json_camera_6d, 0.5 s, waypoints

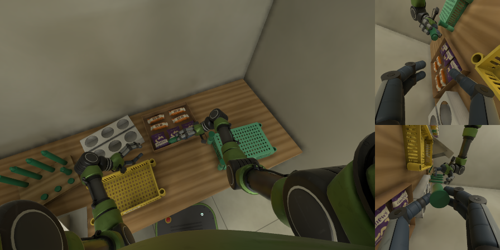R -47 69 902, -92 37 -13, 0 -34 -94, 20, tips 0 -18 144, 12 20 146, -12 19 146. L -246 130 860, 76 -38 53, -1 81 59, 46, tips 0 32 145, 12 -31 147, -12 -31 147. Base. Camera 973, 0 -51 -86
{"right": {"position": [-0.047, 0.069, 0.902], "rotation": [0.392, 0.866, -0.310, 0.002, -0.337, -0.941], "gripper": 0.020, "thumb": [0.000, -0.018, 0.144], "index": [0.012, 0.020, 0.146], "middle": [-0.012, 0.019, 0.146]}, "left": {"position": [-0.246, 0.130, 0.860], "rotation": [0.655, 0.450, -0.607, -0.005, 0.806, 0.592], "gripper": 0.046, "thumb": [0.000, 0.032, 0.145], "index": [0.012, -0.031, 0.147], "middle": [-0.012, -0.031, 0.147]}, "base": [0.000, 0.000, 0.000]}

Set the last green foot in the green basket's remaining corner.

{"right": {"position": [0.157, 0.000, 0.918], "rotation": [0.585, 0.788, -0.191, -0.323, 0.010, -0.946], "gripper": 0.005, "thumb": [0.000, 0.003, 0.135], "index": [0.012, 0.001, 0.139], "middle": [-0.012, 0.002, 0.140]}, "left": {"position": [-0.428, 0.161, 0.851], "rotation": [0.754, 0.504, -0.421, -0.435, 0.864, 0.254], "gripper": 0.046, "thumb": [0.000, 0.032, 0.145], "index": [0.012, -0.031, 0.147], "middle": [-0.012, -0.031, 0.147]}, "base": [0.000, 0.000, 0.000]}
